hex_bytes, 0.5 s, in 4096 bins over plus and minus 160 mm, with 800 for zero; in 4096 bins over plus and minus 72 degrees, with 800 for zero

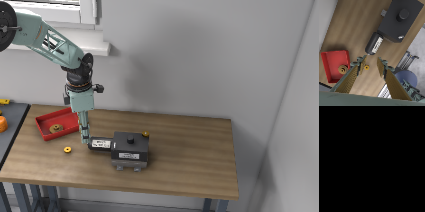R -239 1128 1130, 1 100 0, 28 0 -96, 44. Camera 1237, 3 65 76, 100 -5 0

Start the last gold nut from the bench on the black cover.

4F171C9F7803802416BF6
